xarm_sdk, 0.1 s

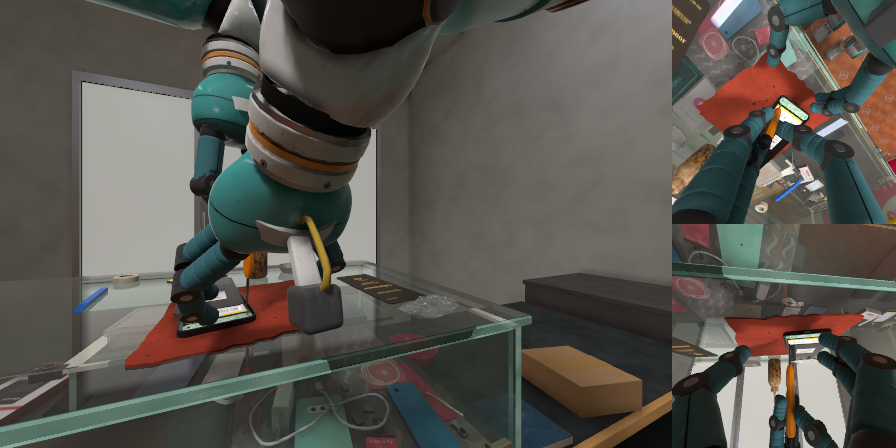R 420 -51 46, 71 9 -69, -12 99 0, 75, tips 0 -46 146, 12 46 146, -12 45 146. L 462 -31 113, 5 -4 -100, -71 70 -6, 1, tips 0 1 140, 12 -19 156, -12 -16 157. Base. Head -22 0. Camera 191 -34 113, 92 -38 0, -38 -92 0
right.set_servo_cartesian([420.1, -51.3, 46.1, 179.6, 46.0, -173.6])
right.set_gripper_position(503)
right.move_thumb(0.0, -46.4, 145.7)
right.move_index(11.5, 45.5, 146.3)
right.move_middle(-11.5, 45.2, 146.2)
left.set_servo_cartesian([462.1, -30.9, 113.0, -176.5, 0.4, -134.7])
left.set_gripper_position(7)
left.move_thumb(0.0, 0.6, 140.1)
left.move_index(11.5, -19.4, 156.2)
left.move_middle(-11.5, -15.6, 156.6)
base.move(0.0, 0.0, 0.0)
head.move(-22.4, 0.0)

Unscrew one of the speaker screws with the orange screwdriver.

right.set_servo_cartesian([420.0, -51.7, 45.8, 179.6, 46.0, -173.6])
right.set_gripper_position(500)
right.move_thumb(0.0, -46.4, 145.8)
right.move_index(11.5, 44.9, 146.3)
right.move_middle(-11.5, 45.1, 146.2)
left.set_servo_cartesian([463.7, -29.9, 111.1, -176.8, 0.3, -145.0])
left.set_gripper_position(1)
left.move_thumb(0.0, -5.0, 136.8)
left.move_index(11.5, -18.2, 156.1)
left.move_middle(-10.5, -15.0, 156.7)
base.move(0.1, 0.1, 0.0)
